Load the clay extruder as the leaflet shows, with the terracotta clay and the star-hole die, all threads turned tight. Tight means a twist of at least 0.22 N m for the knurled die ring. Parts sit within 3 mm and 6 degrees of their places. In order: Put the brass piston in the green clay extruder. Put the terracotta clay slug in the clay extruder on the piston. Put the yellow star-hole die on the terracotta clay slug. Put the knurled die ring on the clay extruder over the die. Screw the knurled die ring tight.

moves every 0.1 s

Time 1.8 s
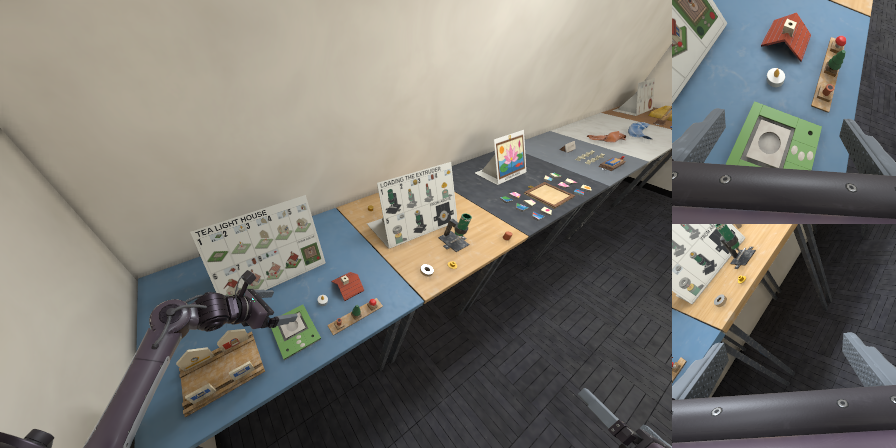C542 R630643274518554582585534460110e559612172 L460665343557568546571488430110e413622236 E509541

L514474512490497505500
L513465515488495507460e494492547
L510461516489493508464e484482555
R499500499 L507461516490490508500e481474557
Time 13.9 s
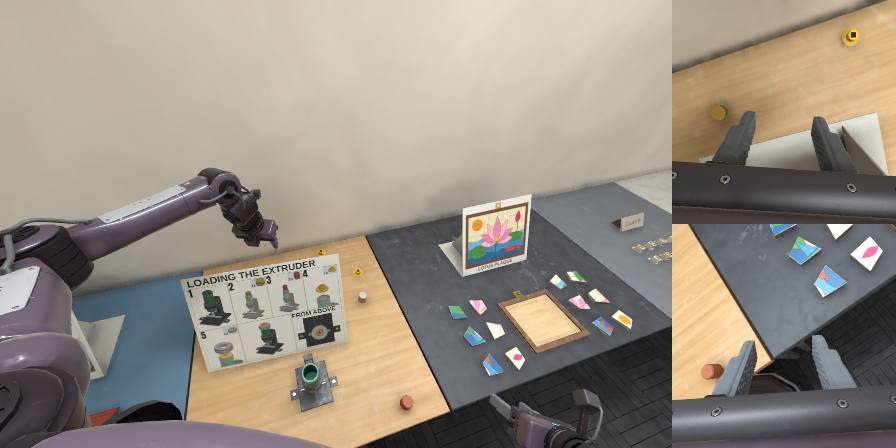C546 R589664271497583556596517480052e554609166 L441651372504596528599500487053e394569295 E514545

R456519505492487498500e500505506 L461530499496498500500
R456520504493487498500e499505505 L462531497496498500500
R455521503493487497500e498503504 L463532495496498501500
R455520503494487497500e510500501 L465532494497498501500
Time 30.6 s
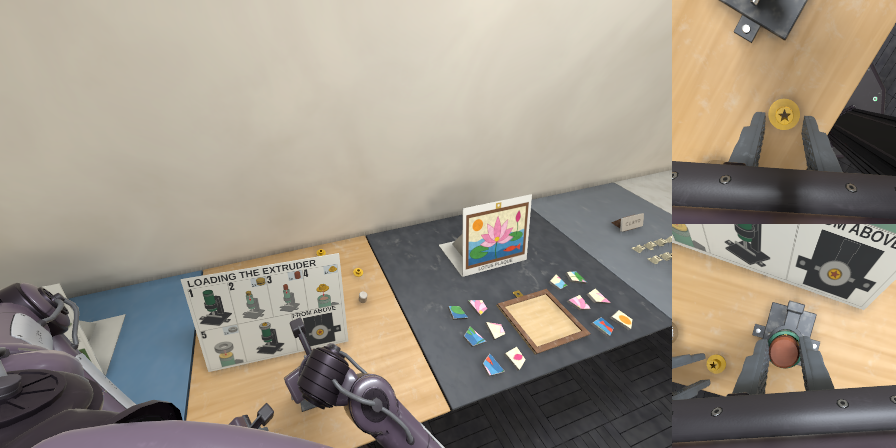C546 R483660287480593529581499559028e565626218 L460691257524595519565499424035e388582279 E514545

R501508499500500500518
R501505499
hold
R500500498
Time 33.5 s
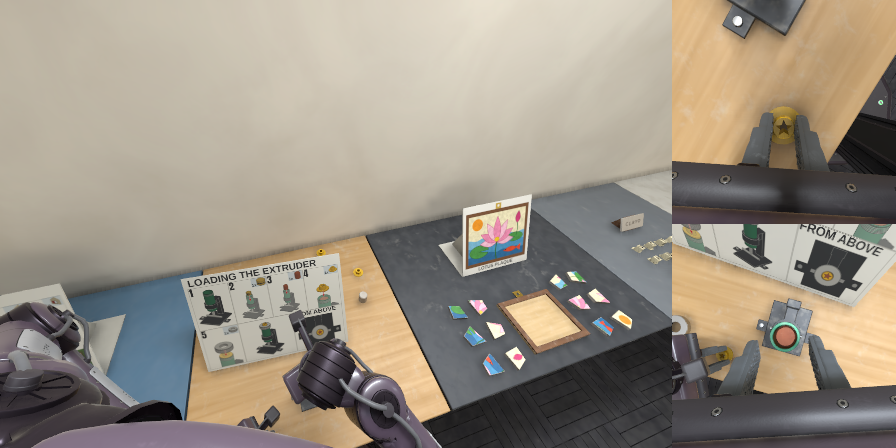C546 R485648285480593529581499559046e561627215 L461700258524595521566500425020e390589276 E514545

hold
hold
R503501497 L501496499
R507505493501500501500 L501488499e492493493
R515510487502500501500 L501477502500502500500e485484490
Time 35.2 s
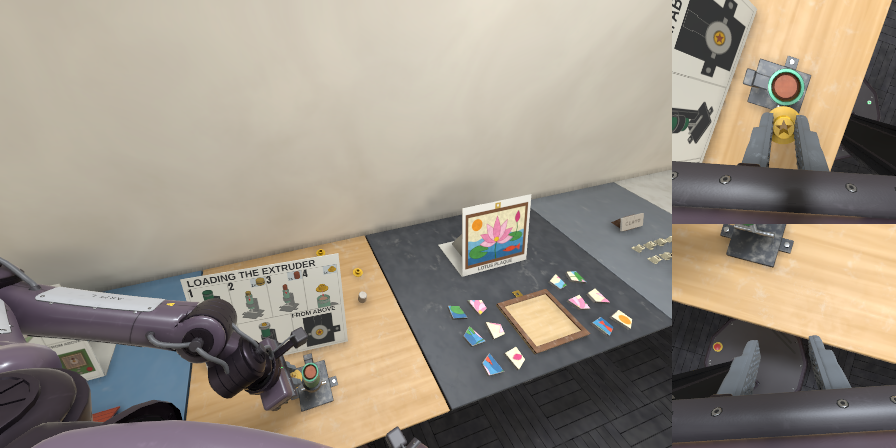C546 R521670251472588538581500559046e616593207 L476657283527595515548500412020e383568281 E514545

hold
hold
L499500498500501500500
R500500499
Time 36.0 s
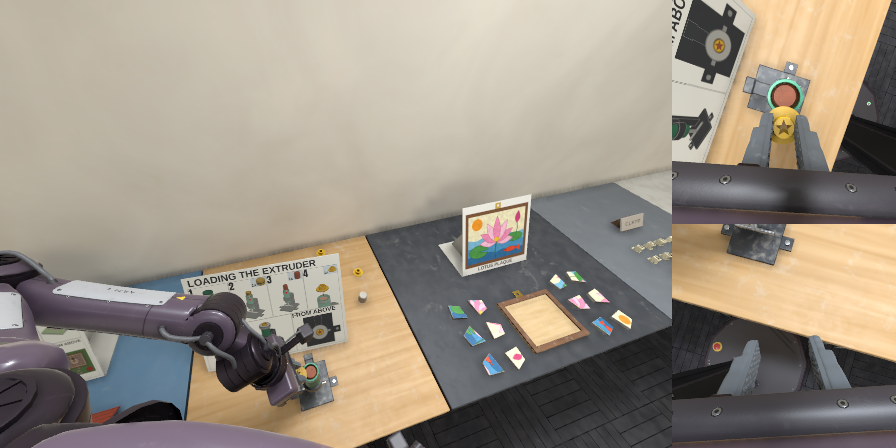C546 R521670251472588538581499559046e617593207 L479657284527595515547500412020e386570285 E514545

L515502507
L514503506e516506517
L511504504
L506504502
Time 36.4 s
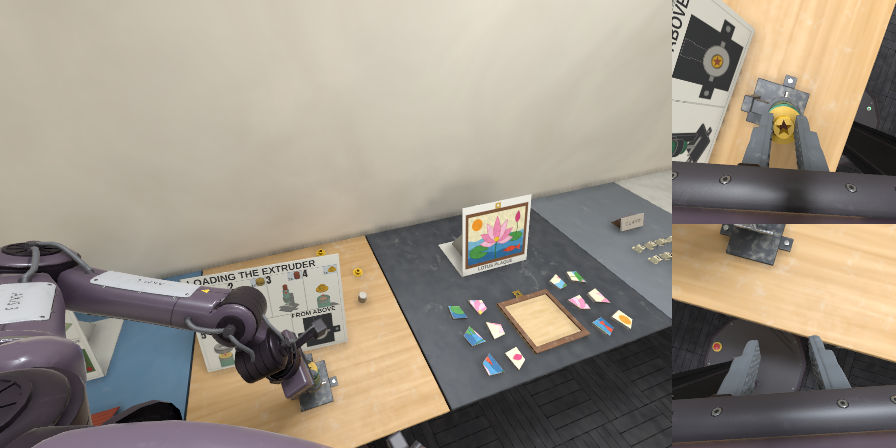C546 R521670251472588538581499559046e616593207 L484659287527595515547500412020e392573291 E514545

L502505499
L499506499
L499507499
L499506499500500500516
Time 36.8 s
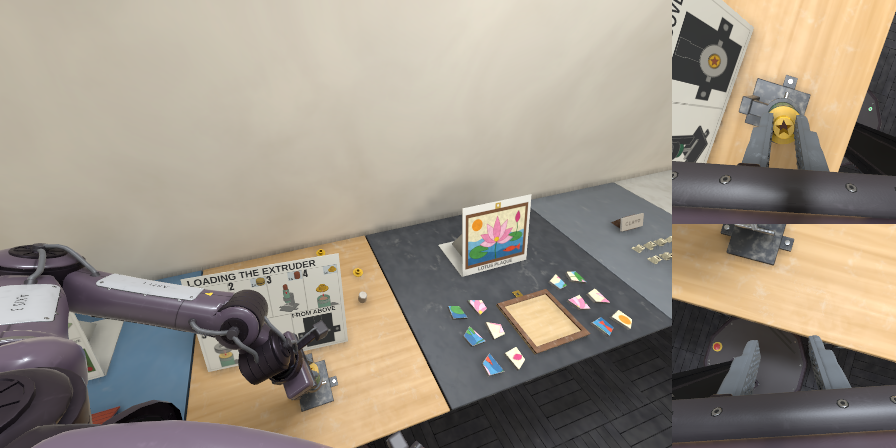C546 R521670251472588538581499559046e617593207 L484661287527595515547500412020e393574291 E514545

L500503499
hold
hold
hold
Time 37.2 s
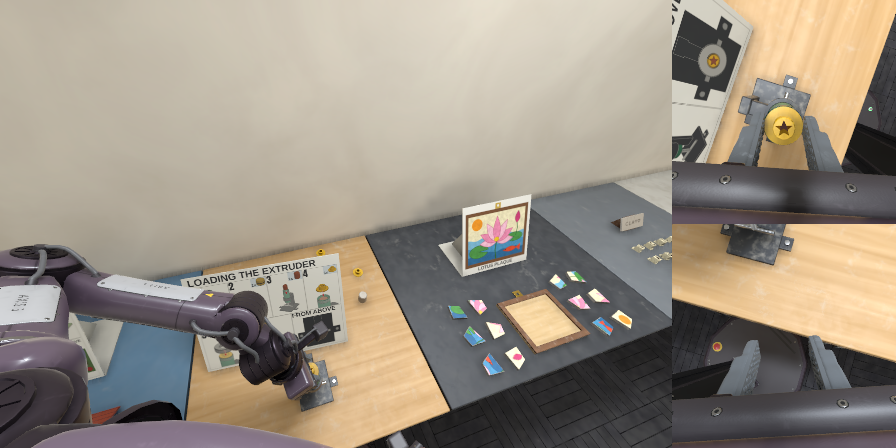C546 R521671251472588538581499559046e617593207 L484662287527595515547500412036e393575291 E514545

hold
hold
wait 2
L499494498499498500500
L498489497498495500537
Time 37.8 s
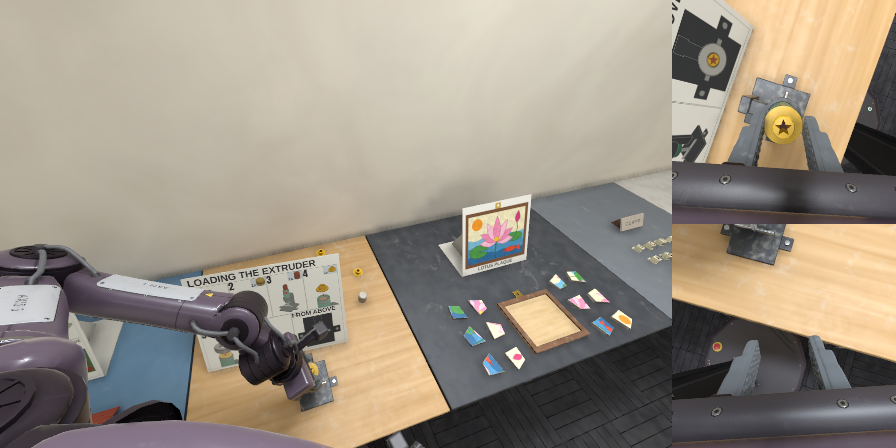C546 R521670251472588538581499559046e617593207 L484661287527595515548500412036e393574291 E514545

L495490495498490501500
L492495493497485502500
L489503490496483502500
L485511487496482502500
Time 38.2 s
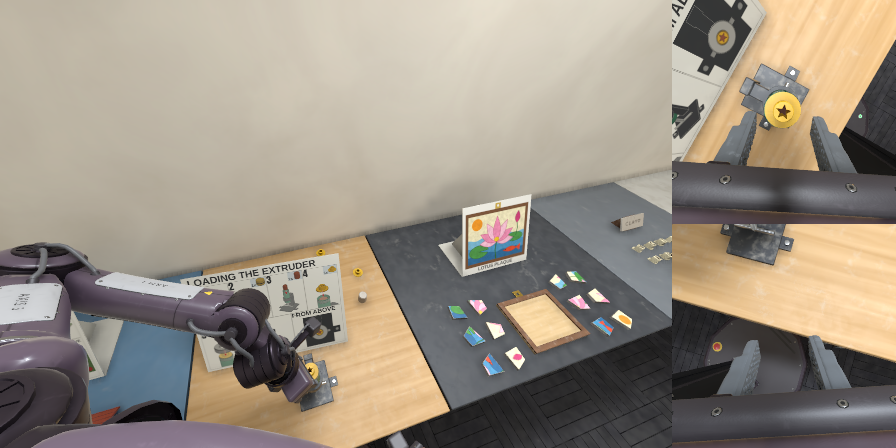C546 R521670251472588538581499559046e616593207 L481659284522596515565497424059e393575291 E514545

L480516485496482502500
L477517484496482502500
L474518483496482502500
L472519482496483502500
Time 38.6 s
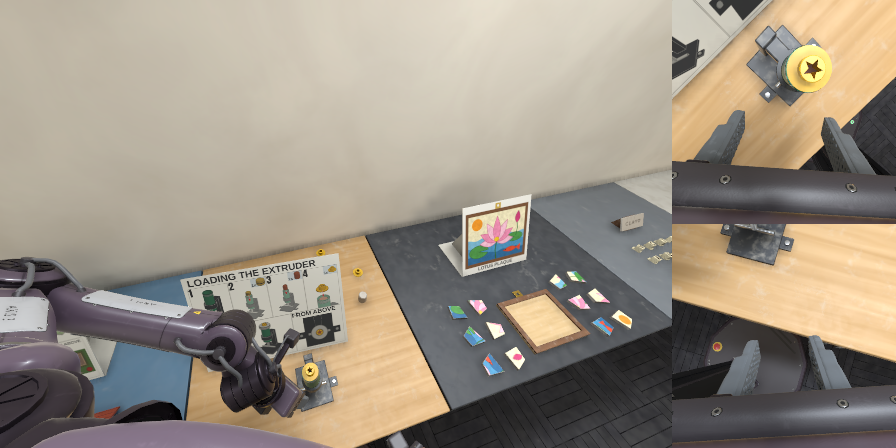C546 R521670251472588538581500559046e617593207 L472666278516598514582495443073e388576285 E514545

L469519481496483502500
L467518482496482501500
L466518482496482501500
L465518481496483502500
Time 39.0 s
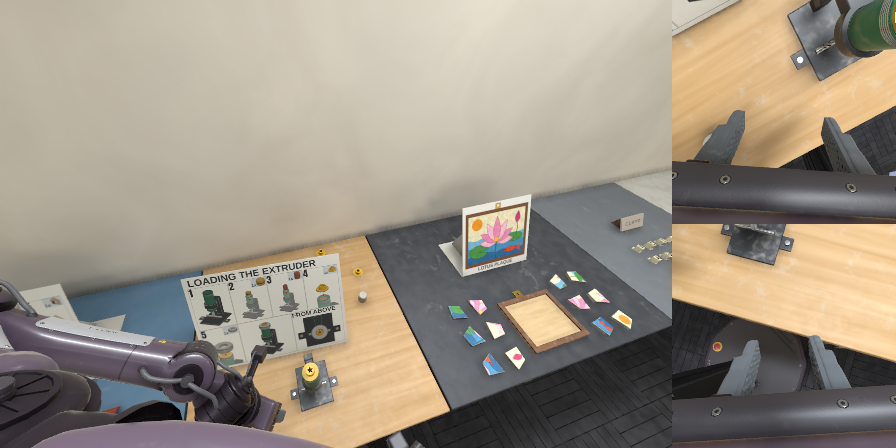C546 R521670251472588538581499559046e617593207 L457675269509599511596494471073e380571274 E514545

L465518481496483502500
L464518482496483502500
L465518484496482502500
L467519486496482501500
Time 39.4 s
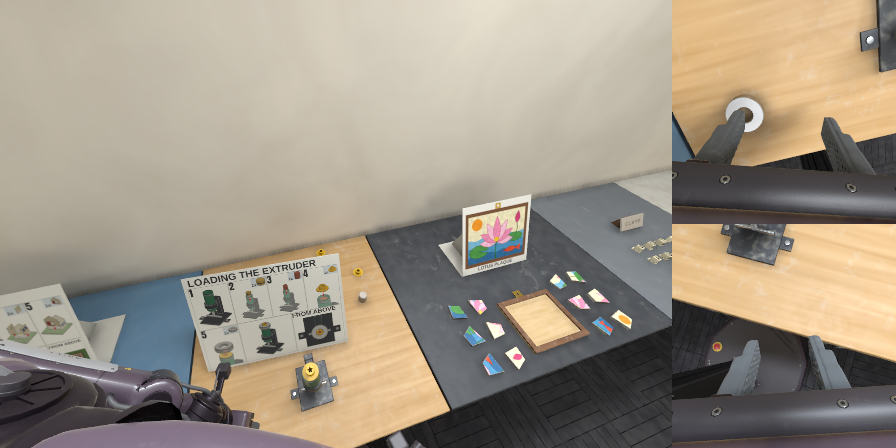C546 R521670251472588538581499559046e617593207 L441684262503600506600497498073e376566268 E514545

L473519488496484501500
L480518491496486502500
L489514495498490502500
L496508497499494501500
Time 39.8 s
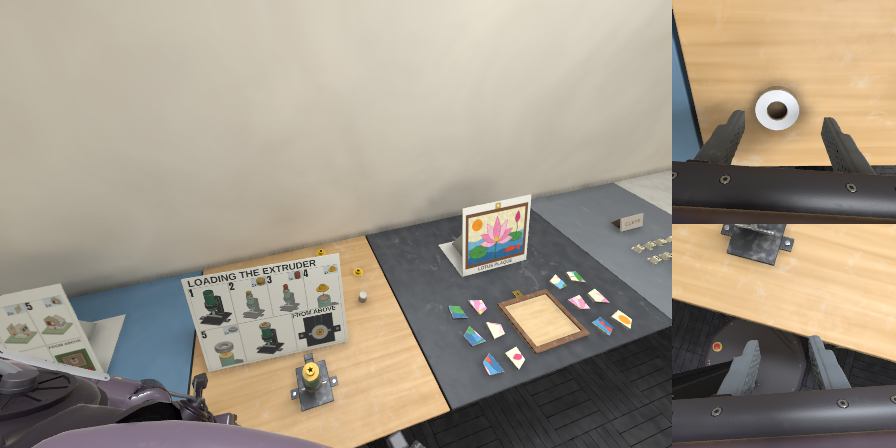C546 R521670251472588538581499559046e617593207 L432692259501600501598499520073e376567267 E514545

L499503498
hold
hold
hold
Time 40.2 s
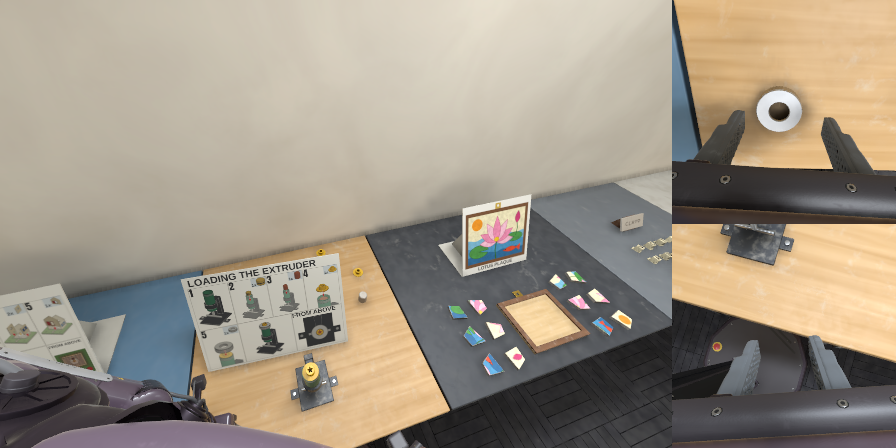C546 R521670251472588538581499559046e617593207 L431693258500600500598500522073e376567268 E514545

L499507498
L497515497
L497518497
L499518498e507513509
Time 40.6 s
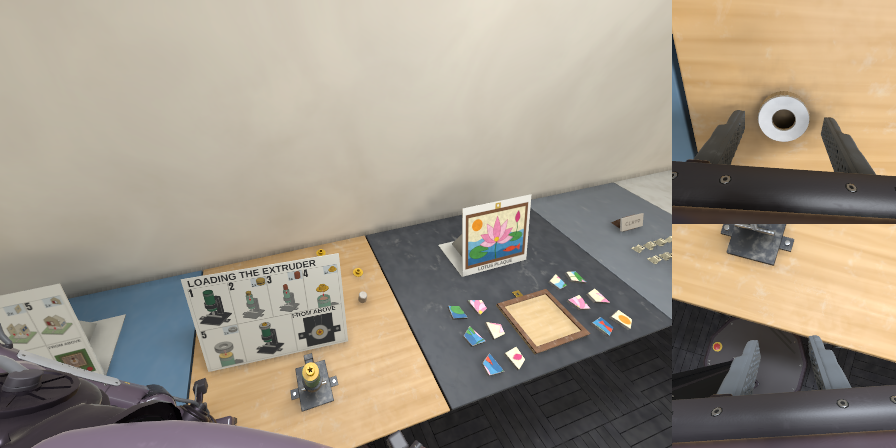C546 R521670251472588538581499559046e617593207 L430699257500600500598500522073e378571269 E514545

L500514498
L500508500
L500503499
hold
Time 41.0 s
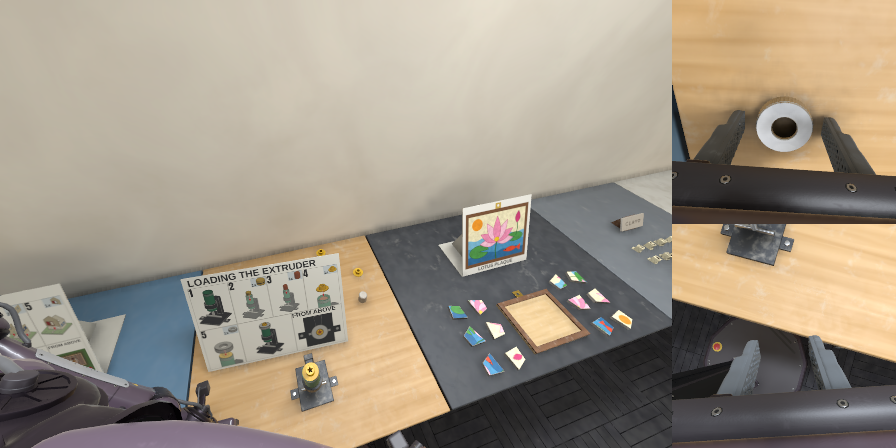C546 R521670251472588538581499559046e617593207 L430702257500600500598500522073e379574271 E514545

hold
L500500499500499500460
L500500499500499500460
L501500499500500500460
hold
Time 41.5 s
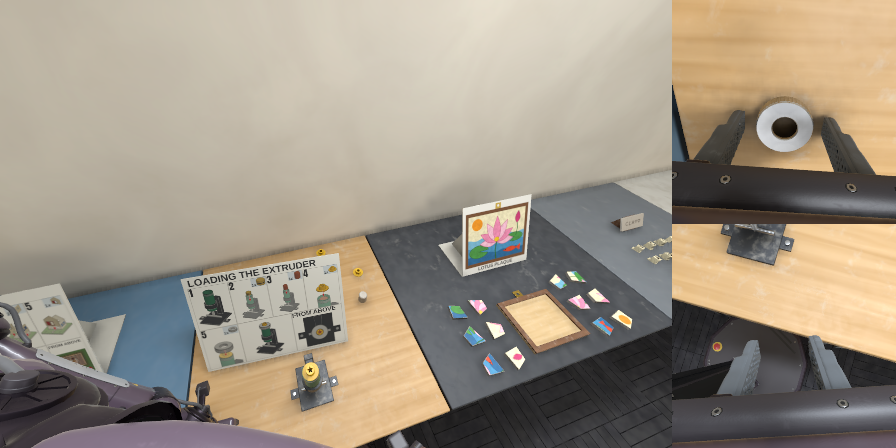C546 R521670251472588538581499559046e617593207 L430703257500600500597500522073e380574271 E514545

hold
L500499499500500500460
L500499499500500500460
L500499500500500500490
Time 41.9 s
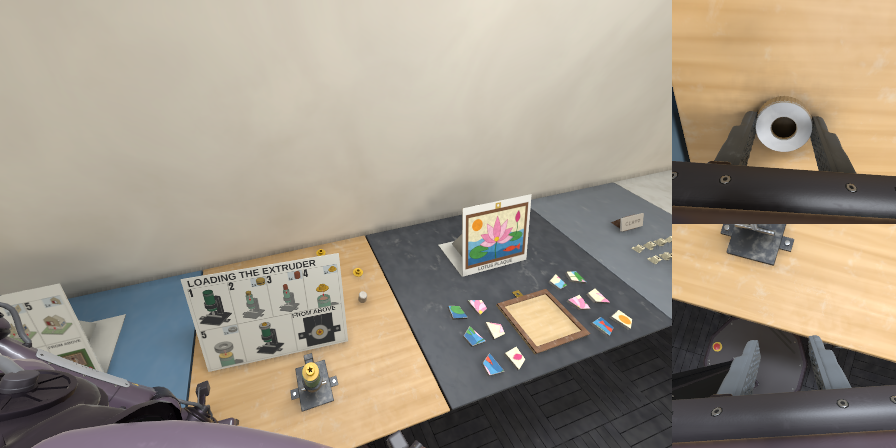C546 R521670251472588538581499559046e617593207 L430703257500600500597500522051e379574271 E514545

L500498500500499500490
L501493500500496500490
L502485501500491500500
L505475507500481500500
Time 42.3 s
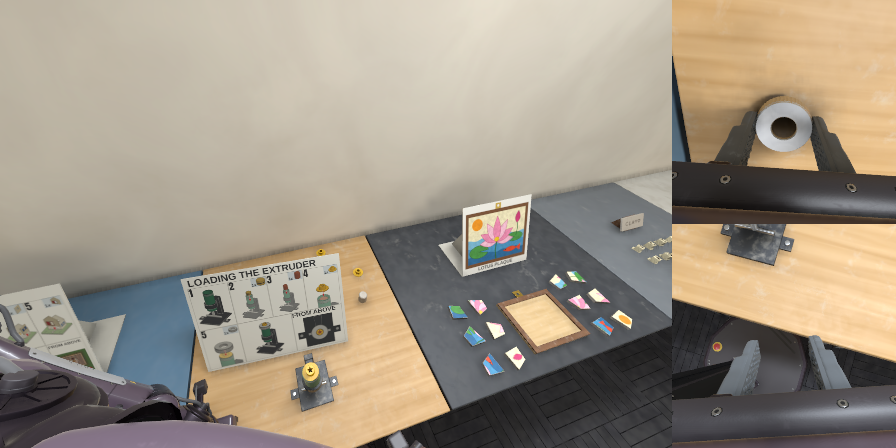C546 R521670251472588538581499559046e617593207 L430699258501600500596499529050e378572270 E514545

L510468515500472500500
L516468522500467500500
L519471526500465501500
L520473528500466501500
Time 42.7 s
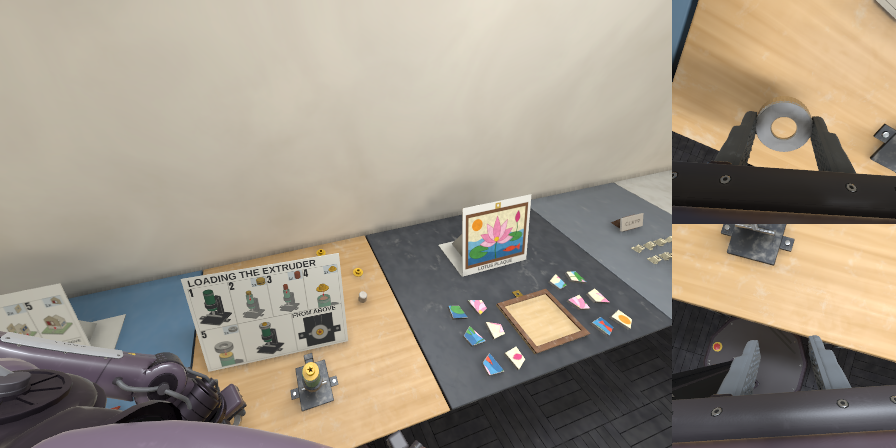C545 R521670251472588538581499559046e617593207 L435687266501600501576499565050e376566269 E514545

L521475527500466500500
L521476526499466500500
L522477526499467500500
L523477526500467500500
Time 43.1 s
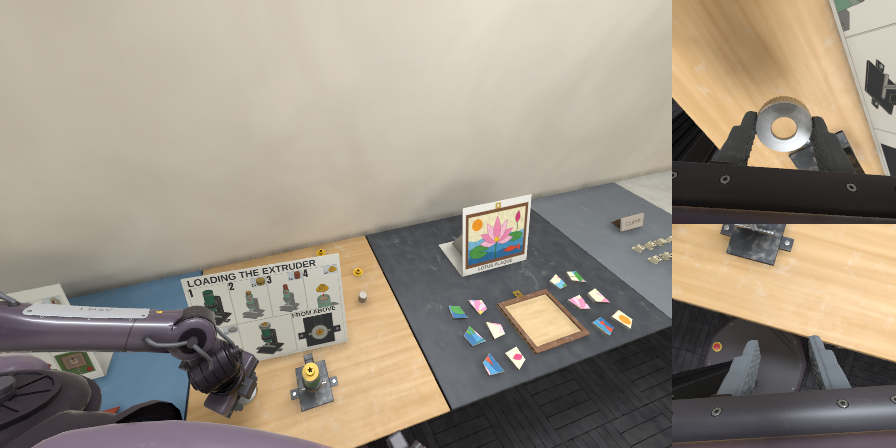C546 R521670251472588538581499559046e617593207 L446675280501600500527500596050e379568275 E514545

L525477525500465501500e516509527
L526477524500463501500
L528478523500463501500
L530480520500462500500e525509528
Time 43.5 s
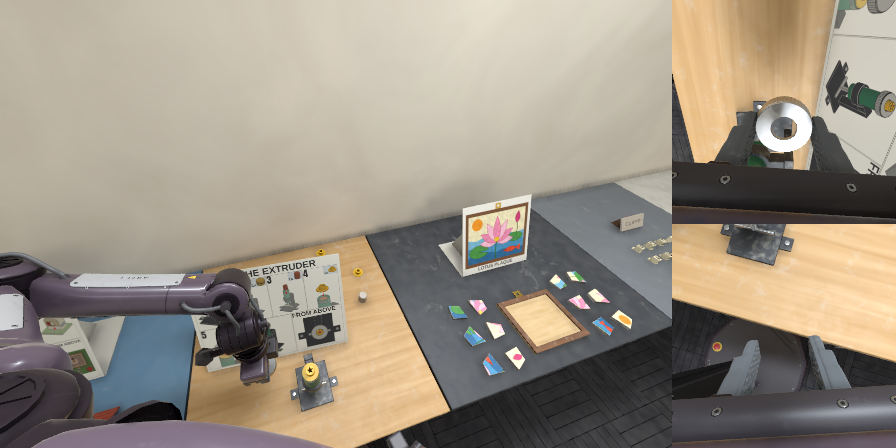C546 R521670251472588538581499559046e617593207 L456666290500600500480500598050e388573286 E514545

L531482517500461500500e529499533
L532484512500463500500e532491536
L531487508500467500500e533488533
L523491504500477500500e526489523
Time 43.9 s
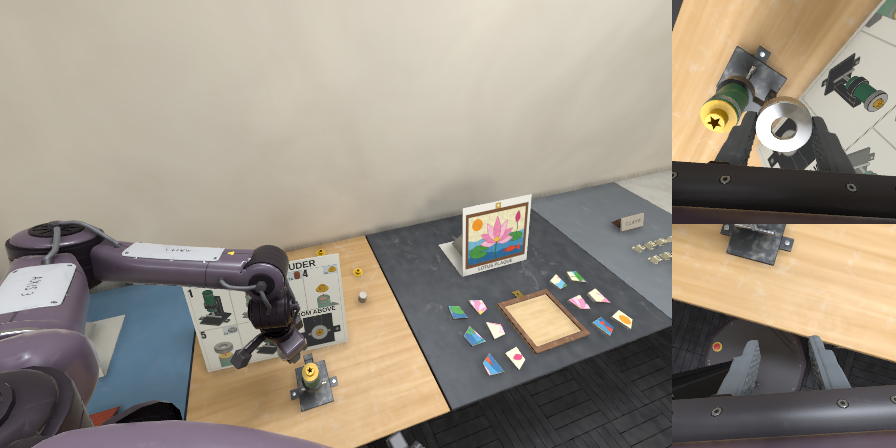C546 R521670251472588538581499559046e617593207 L471658297500600500426500567050e401570300 E514545

L515493501500487500500e517489515
L507496499500494499500e509493507
L501499499
hold
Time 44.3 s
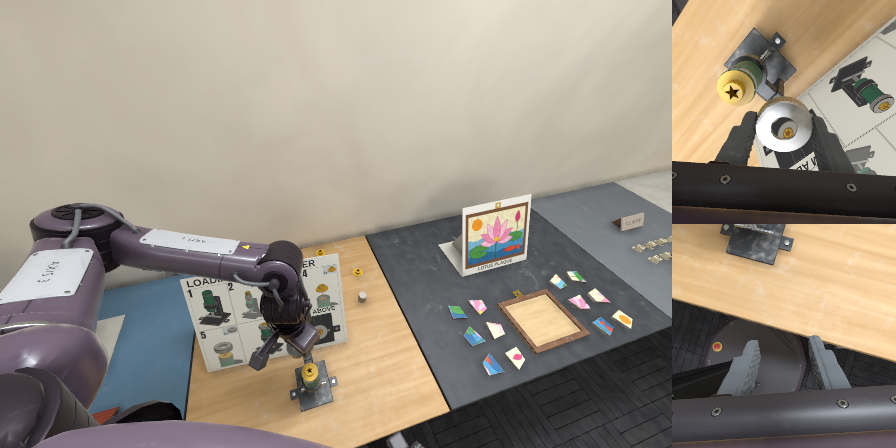C546 R521670251472588538581500559046e616593207 L475656298500600500418500558050e405567304 E514545

L499500499500500500500
L501500498
L506500491e509497506
L510500483e517495510
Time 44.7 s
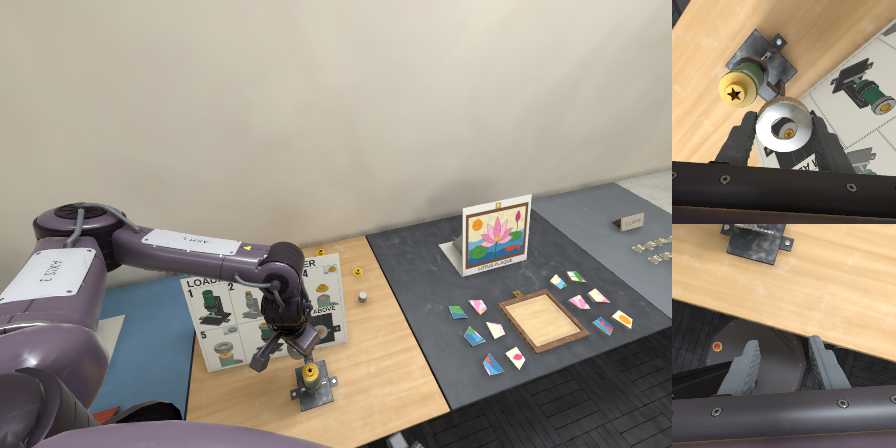C546 R521670251472588538581499559046e617593206 L476657296500600500418500558050e407567305 E514545

L513500478500499500500e524493513
L514501477e528489515
L512501481e525491512
L508502486e518496507
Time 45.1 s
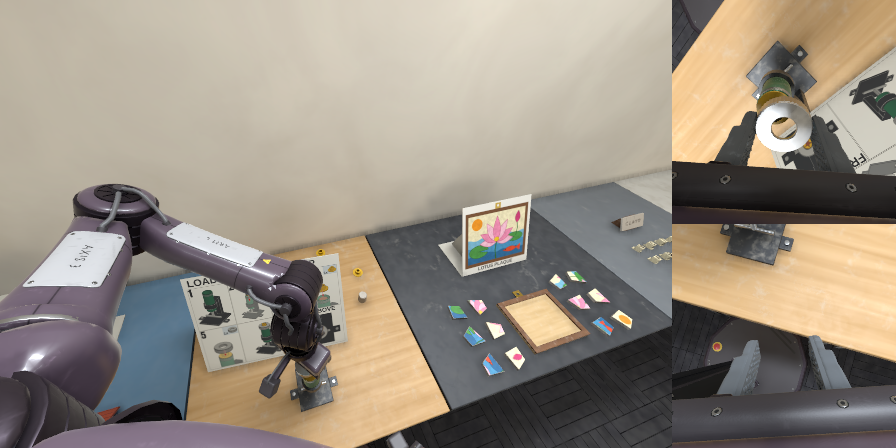C546 R521670251472588538581500559046e616593207 L482657287500600500418500557050e418563311 E514545

L503503493e509501502
L500505498500500500500
L499508499
L499509499
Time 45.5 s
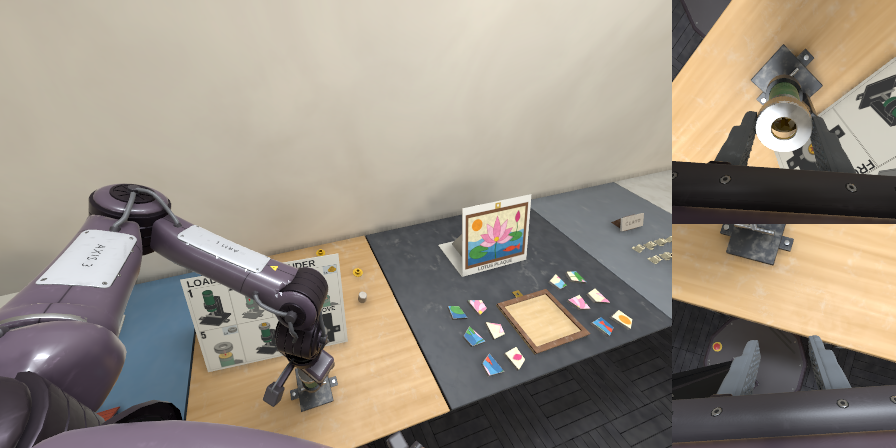C546 R521670251472588538581499559046e616593207 L483660286499600500418500557050e420564312 E514545

L499510499
L499510499
L500506499
hold
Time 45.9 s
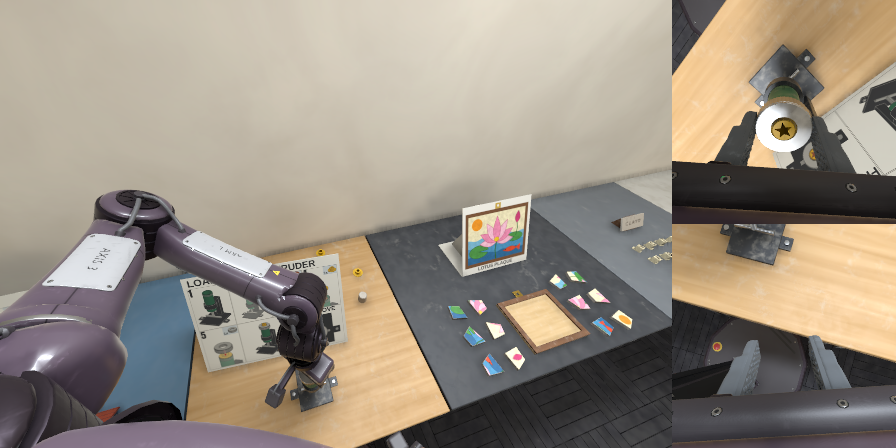C546 R521671251472588538581500559046e616593206 L483664286499600500418499557050e420566312 E514545

hold
L499501498500516500500
L499501498500533500500
L499501498500543500500e505492503
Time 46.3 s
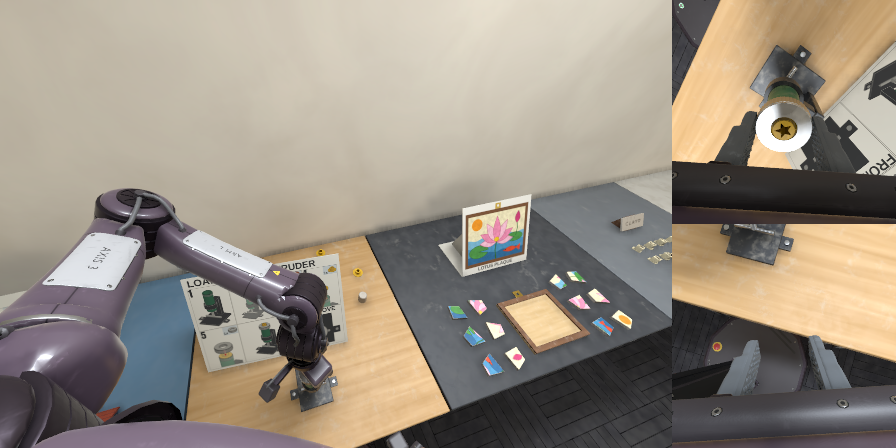C546 R521671251472588538581499559046e616593207 L483664286500600500434499575050e421566312 E514545

L500501498500549500500
L500501498500552501500
L500501498500553500500e508489504
L500501498500553500500
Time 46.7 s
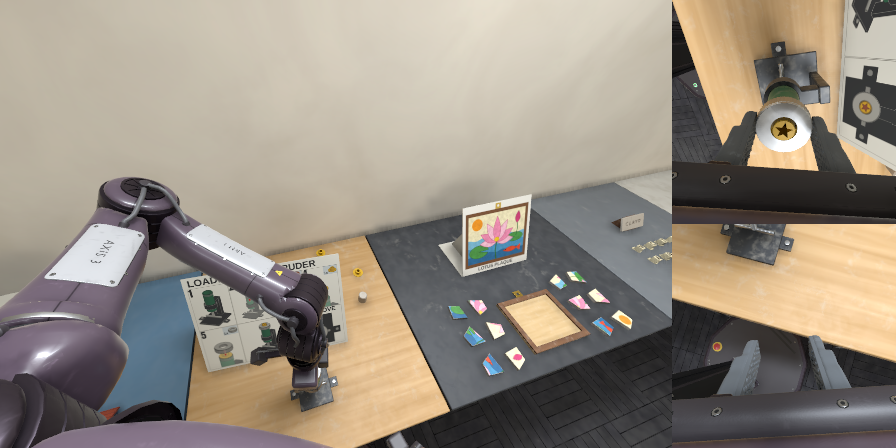C546 R521670251472588538581499559046e617593207 L483664286500600501506499600050e424561314 E514545

L500501498500553500500
L500501498500553500500
L500501498500553500500e509487504
L500501498500553500500
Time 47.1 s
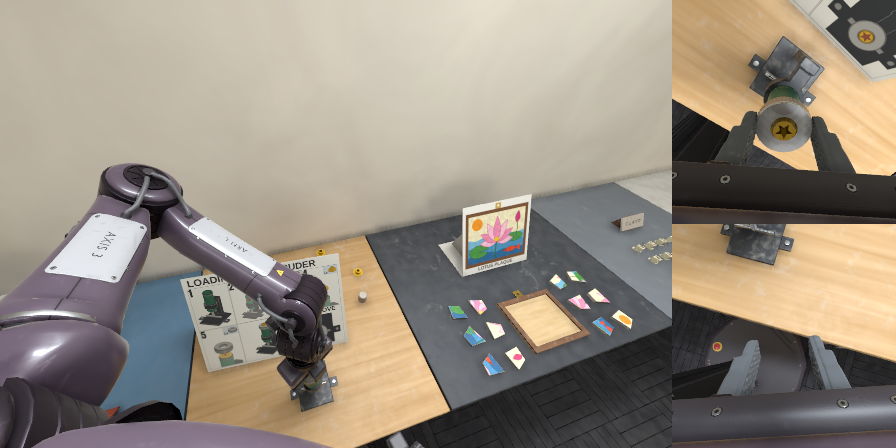C546 R521670251472588538581499559046e617593207 L483664286500600501576499565050e427556315 E514545

L500501498500553500500
L500500498500553500500e499499501
L500500498500553500500
L500500498500552500500e497503500
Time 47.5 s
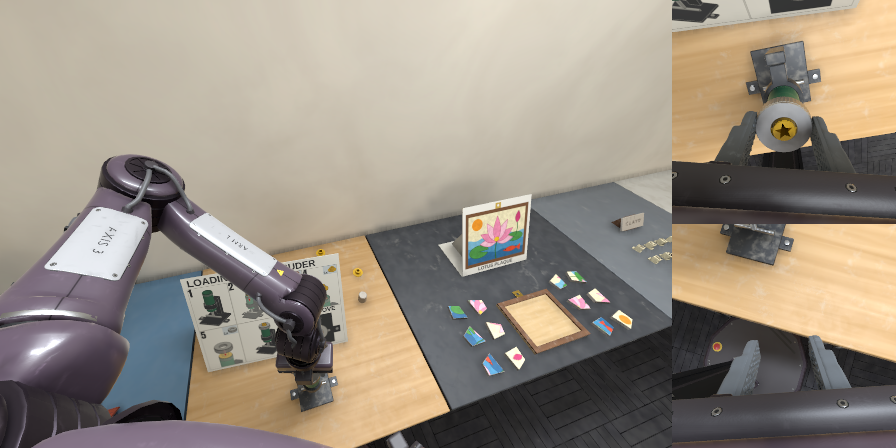C546 R521670251472588538581500559046e616593207 L483664286501600501600499500050e428554315 E514545

L500500498500552500500
L500500498500553500500e501498501
L500500498500553500500e499501500
L500500498500552500500
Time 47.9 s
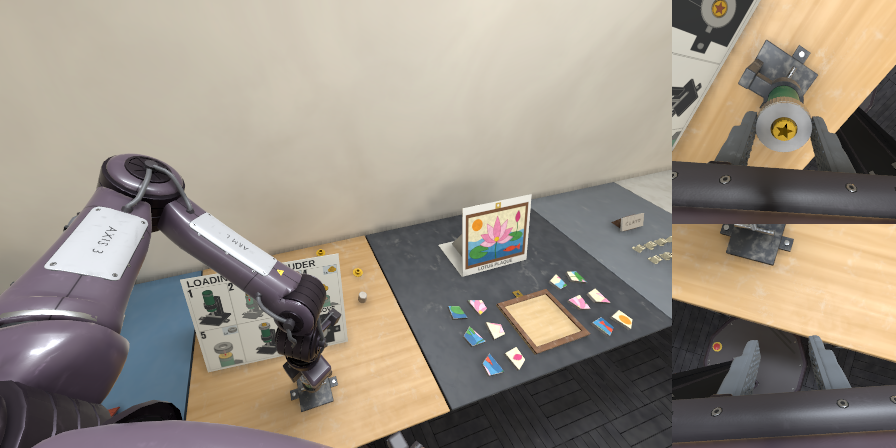C546 R521670251472588538581499559046e616593206 L483664286501600500561499421050e427554315 E514545

L500500498500552500500e498503500
L500500498500552500500
L500500498500552500500e502498502
L500500498500552500500e500502500
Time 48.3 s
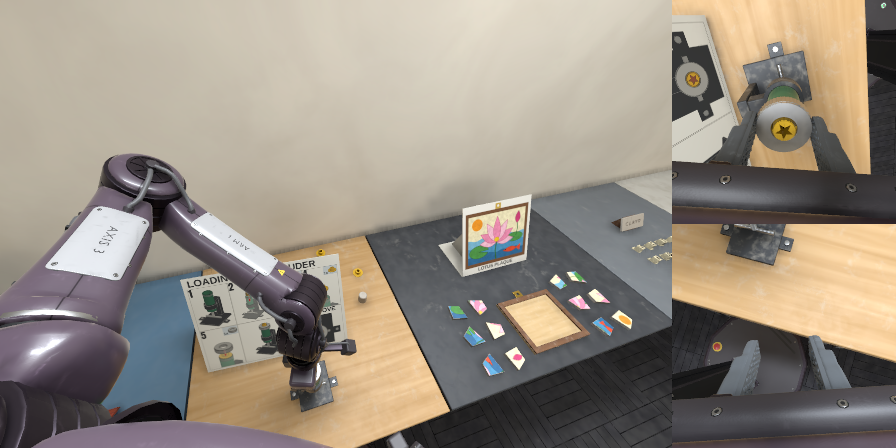C546 R521671251472588538581499559046e616593206 L483664286500600499486499401050e428554315 E514545

L500500498500552500500
L499500498500553500500e499502500
L499500498500552500500
L499500498500552500500
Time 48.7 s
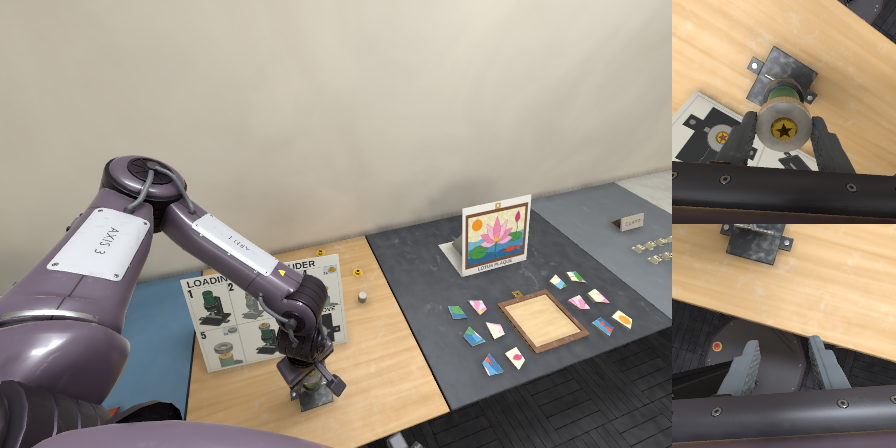C546 R521671250472588538581499559046e616593206 L483664286500600499419499442050e428554315 E514545

L499500498500551500500
L499500498500541500500
L499500498500529500513
L499500498500516500500
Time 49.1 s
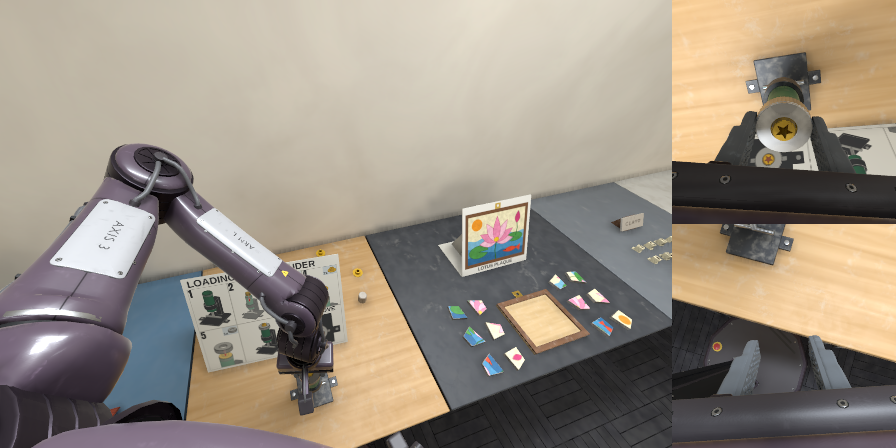C546 R521671251472588538581500559046e616593206 L483664286499600500400499501050e432550316 E514545

hold
hold
hold
L500500499
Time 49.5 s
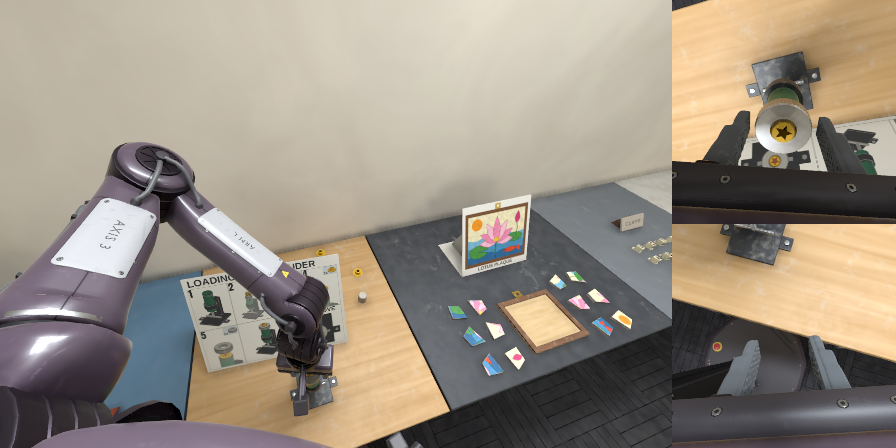C546 R521671251472588538581500559046e616593207 L483665286499600500400499505063e432550316 E514545

L500500500500497500500
L500500500500484500500
L499499500500470500500
L499499499500459500500
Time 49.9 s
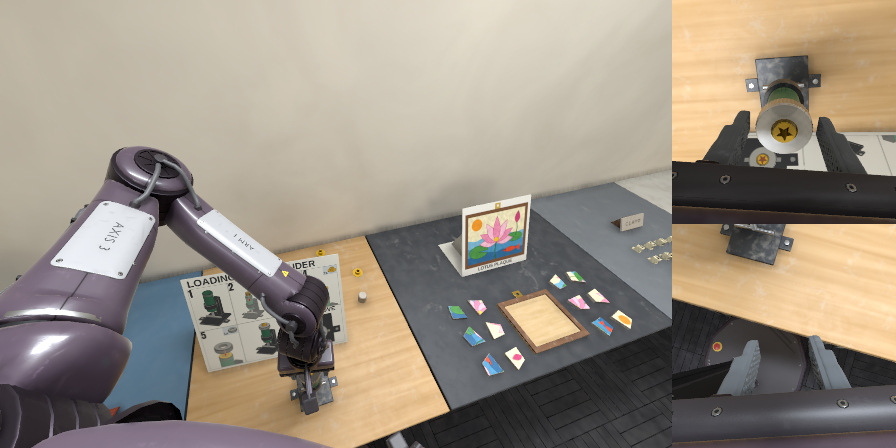C546 R521671251472588538581500559046e616593207 L483665286499600499402499481063e430552316 E514545

L500500499500452500500
L499500499500449500500
L499500499500448500500
L500500499501449500500
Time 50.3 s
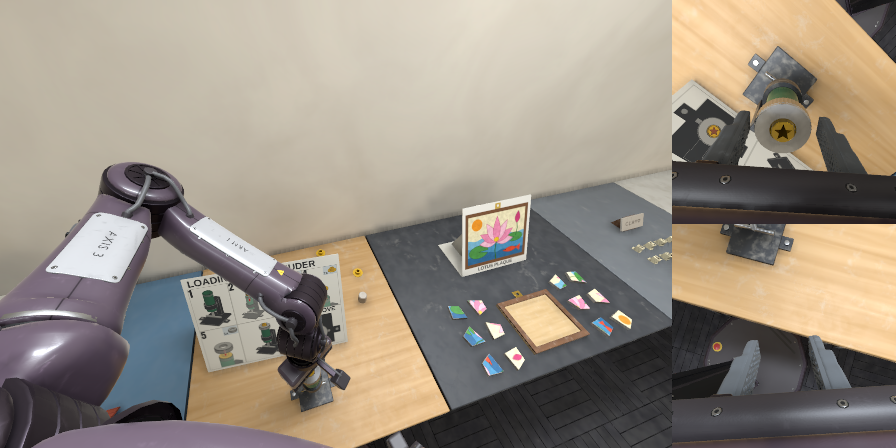C546 R521671251472588538581499559046e616593207 L483665286500600499435499424063e426558315 E514545

L500499500501449500500e493508498
L500499499500449500500
L499500499500449500500
L499500499500449500500
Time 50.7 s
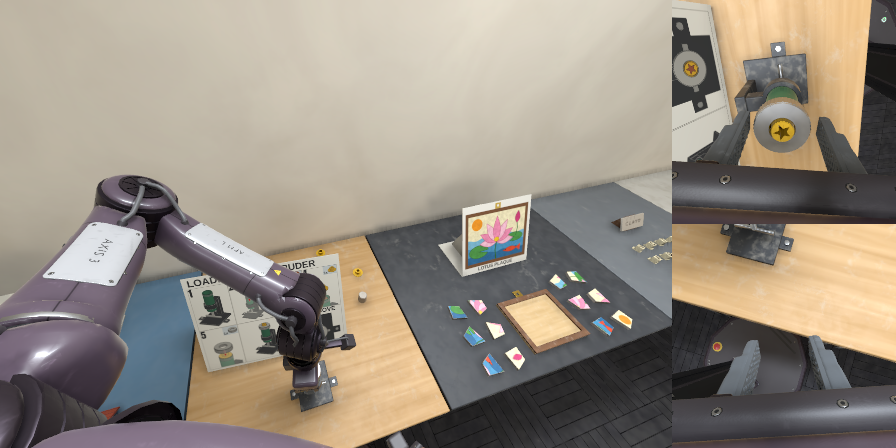C546 R521670251472588538581500559046e616593207 L483664286501600499518499402063e422562313 E514545

L499500499500449500500
L500500500501448500500e497507498
L500500500501449500500
L500499499500449500500
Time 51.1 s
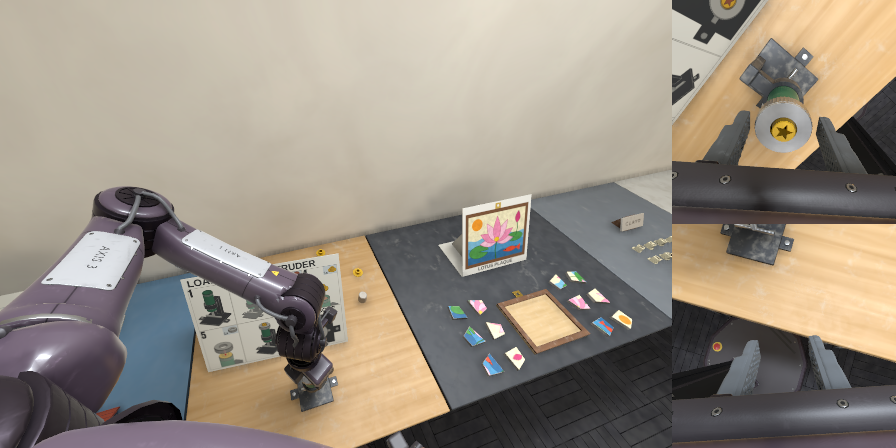C546 R521670251472588538581499559046e616593207 L483664286501600500583499444063e420566312 E514545

L499499499500449500500
L499500499500449500500
L499500499500448500500e497506498
L500500499500449500500
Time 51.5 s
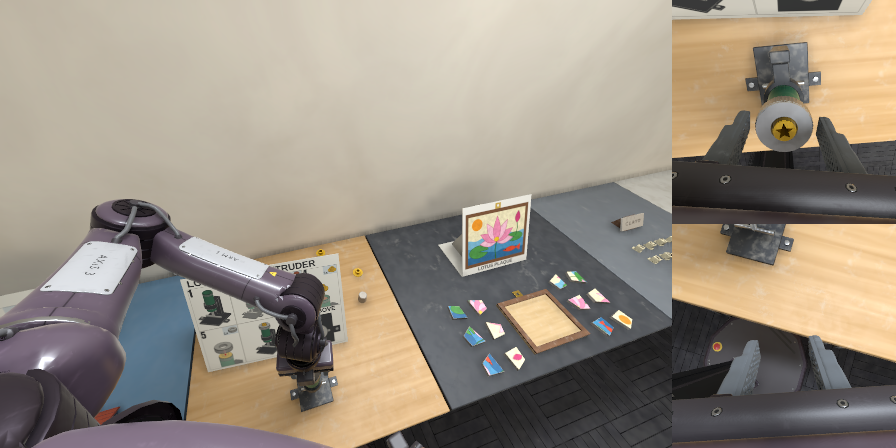C546 R521670251472588538581500559046e616593207 L483664286501600500600499510063e418570310 E514545

L500499499500449500500e501505498
L499500499500449500500e503498501
L499500499500449500500
L500499499500449500500e502501500
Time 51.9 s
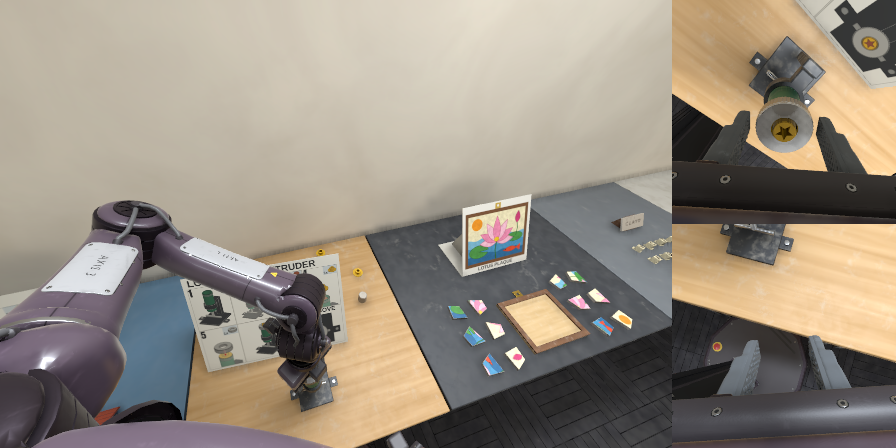C546 R521670251472588538581500559046e616593207 L483664286500600501555499583063e418571310 E514545

L500499499500448500500e504495503
L499500499500449500500
L499500499500451500460e501501500
L499499499500459500460
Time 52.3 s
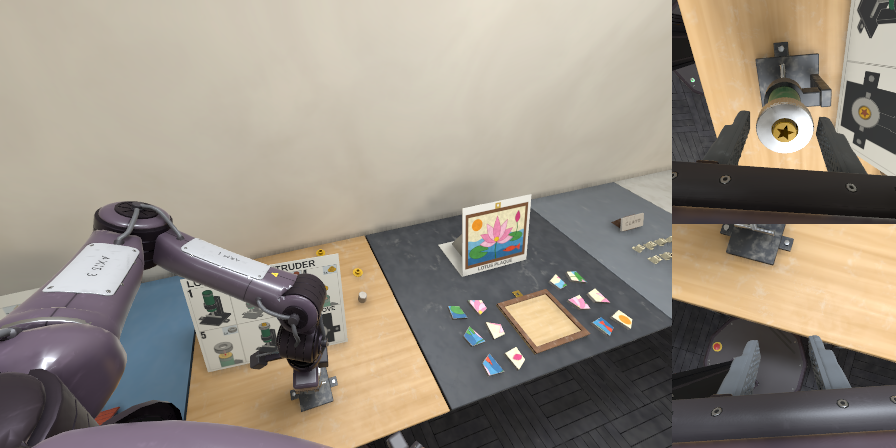C546 R521670251472588538581500559046e616593207 L483664286499600501480499598063e419570310 E514545

L500499499500471500460
L499500499500485500500
hold
L500499499500499500500
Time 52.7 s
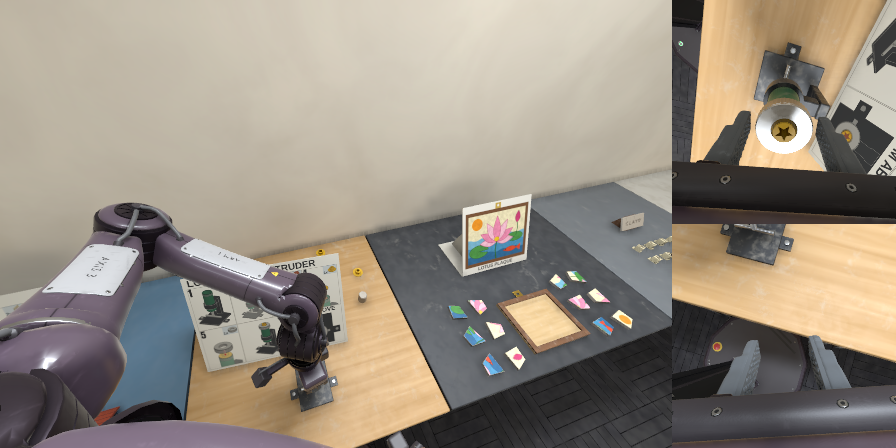C546 R521670251472588538581500559046e616593207 L483664286499600500455499589055e418571310 E514545

L500499499500500500460
L500499499500500500490
L500499499500500500490
L500499499500500500490
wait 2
L500499499500516500500e503495502
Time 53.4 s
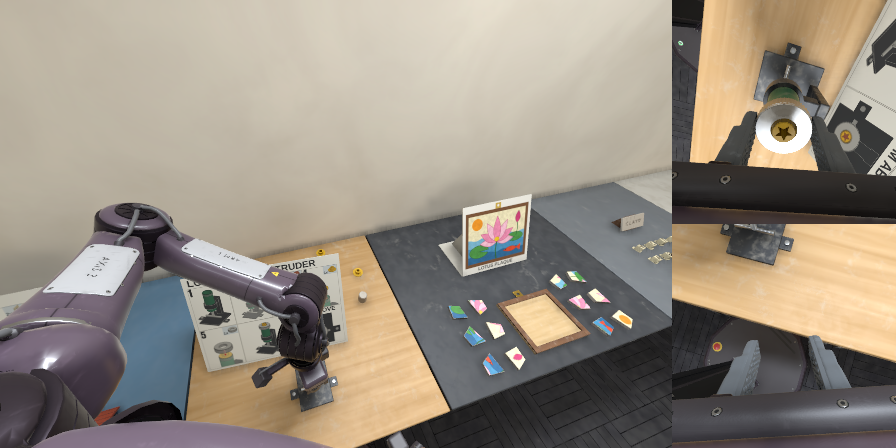C546 R521670251472588538581499559046e617593207 L483664286499600500457499590050e419571310 E514545

L500499499500532500500
L500499499500542500500
L500499499500548500500e505490504
L500499498500551500500
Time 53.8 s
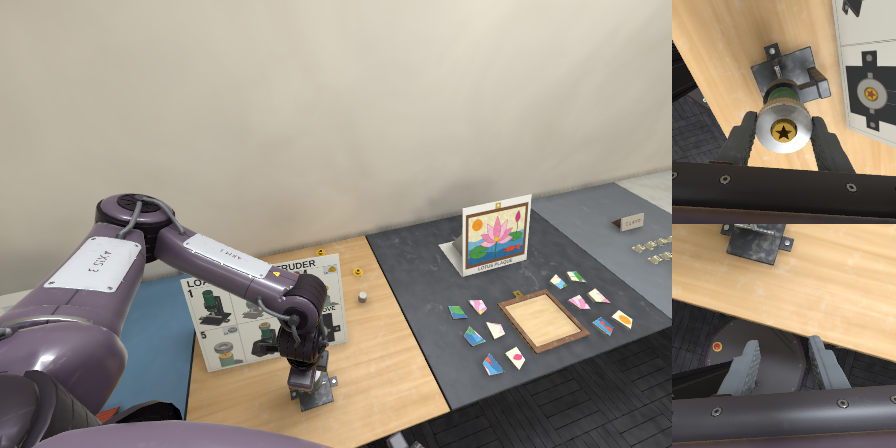C546 R521670251472588538581499559046e617593207 L483664286499600501523499597050e420568311 E514545

L500499498500552500500
L500499498500552500500
L500499498500551500500e505489504
L500499498500551500500
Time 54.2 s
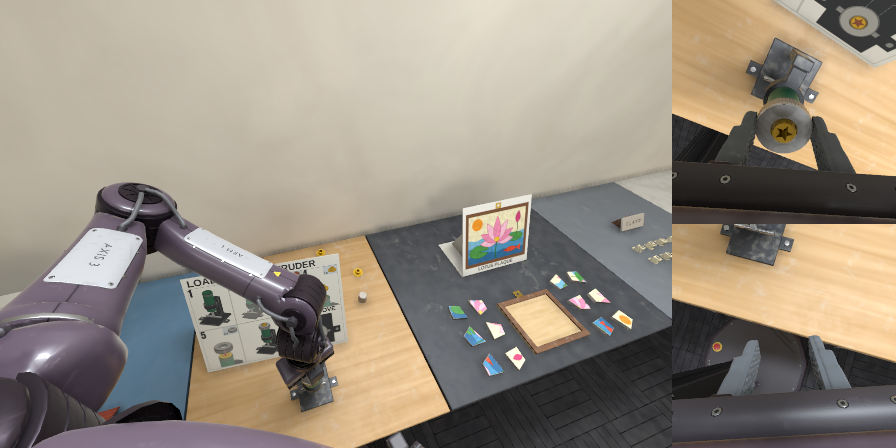C546 R521670251472588538581499559046e616593206 L483664286500600501580499560050e422564312 E514545

L500499498500551500500
L500499498500551500500e506489503
L500499497500552500500
L500499497500552500500
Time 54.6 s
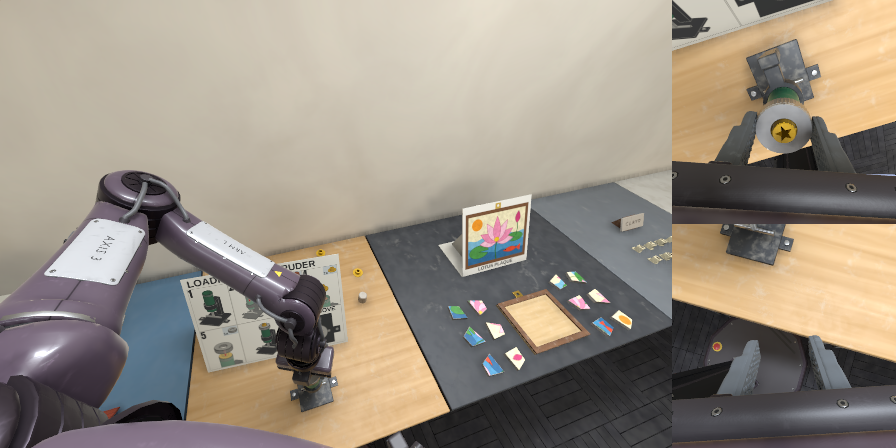C546 R521671250472588538581499559046e616593206 L483665286501600501599499485050e424560314 E514545

L500499497500552500500
L499499497500551500500e508487503
L499499497500551500500
L499499497500551500500e502496501
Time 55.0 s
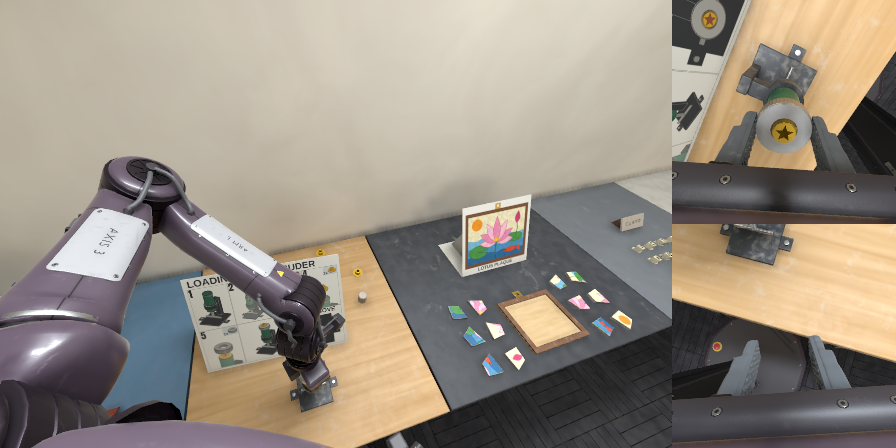C546 R521671250472588538581500559046e616593206 L483665286501600500550499413050e427555315 E514545

L499499498500551500500
L499499498500552500500e500502499
L499499498500552500500e498502500
L499499498500551500500
